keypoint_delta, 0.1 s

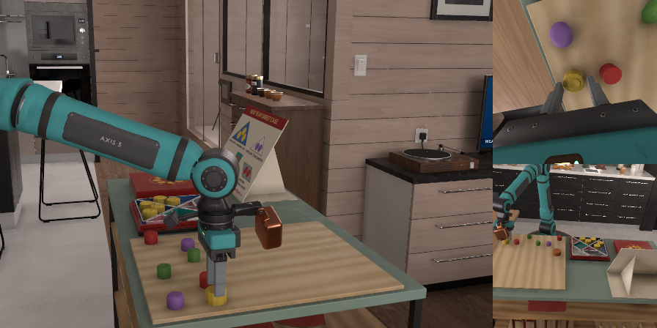R -54 467 971, 0 100 0, -30 0 95, 45. Camera 512, 0 23 97, 100 -1 0

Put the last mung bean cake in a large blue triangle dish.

R500505500499500504502500495
